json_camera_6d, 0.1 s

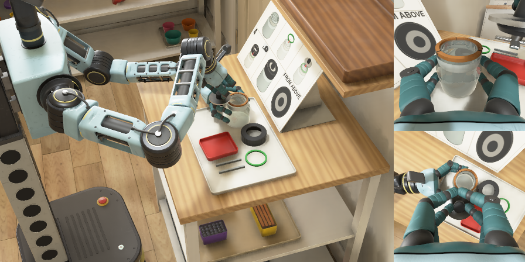R 79 -128 1671, 36 41 84, 70 47 -54, 0, tips 19 -8 128, 19 5 126, -19 17 131, -19 -17 131. L 124 -70 1761, 71 60 -37, -70 52 -50, 66, tips 19 40 131, 19 -42 132, -19 -45 131, -19 43 131. Camera 1222, -5 -72 -69
{"right": {"position": [0.079, -0.128, 1.671], "rotation": [0.612, -0.782, 0.121, 0.703, 0.467, -0.536], "gripper": 0.000, "thumb": [0.019, -0.008, 0.128], "index": [0.019, 0.005, 0.126], "middle": [-0.019, 0.017, 0.131], "ring": [-0.019, -0.017, 0.131]}, "left": {"position": [0.124, -0.070, 1.761], "rotation": [0.104, -0.613, -0.783, -0.695, 0.518, -0.498], "gripper": 0.066, "thumb": [0.019, 0.040, 0.131], "index": [0.019, -0.042, 0.132], "middle": [-0.019, -0.045, 0.131], "ring": [-0.019, 0.043, 0.131]}}

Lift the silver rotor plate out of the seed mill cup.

{"right": {"position": [0.028, -0.089, 1.682], "rotation": [0.665, -0.741, 0.092, 0.645, 0.509, -0.570], "gripper": 0.011, "thumb": [0.019, -0.015, 0.130], "index": [0.019, 0.013, 0.129], "middle": [-0.019, 0.013, 0.130], "ring": [-0.019, -0.014, 0.130]}, "left": {"position": [0.125, -0.069, 1.761], "rotation": [0.105, -0.615, -0.782, -0.695, 0.517, -0.500], "gripper": 0.051, "thumb": [0.018, 0.006, 0.124], "index": [0.023, 0.009, 0.112], "middle": [-0.015, 0.011, 0.111], "ring": [-0.015, -0.009, 0.112]}}
